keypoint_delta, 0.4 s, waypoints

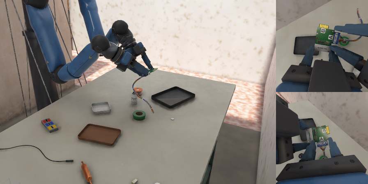R 31 392 1024, 81 58 12, 39 -37 -84, 42. L 42 403 1084, 54 79 -31, -78 33 -53, 50. Base. Camera 585, 1 43 90, 100 -2 0

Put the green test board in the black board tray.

R470491489492507516506494486 L545493521486508514472524509 B500500500
